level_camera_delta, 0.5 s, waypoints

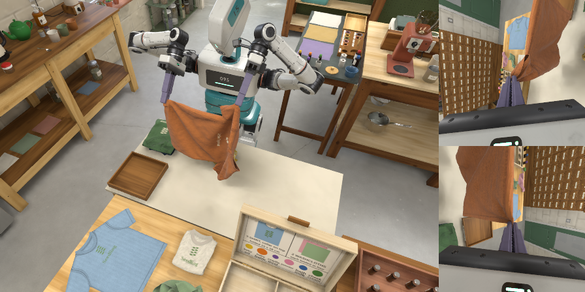R -222 735 861, -24 67 -70, -38 -73 -57, 3. L 71 662 763, -35 68 -64, 2 69 72, 3. Base. Camera 2018, 0 76 64, 100 0 0

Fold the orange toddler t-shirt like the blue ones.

R491422506503491511501 L500481503490513487502 B500500500
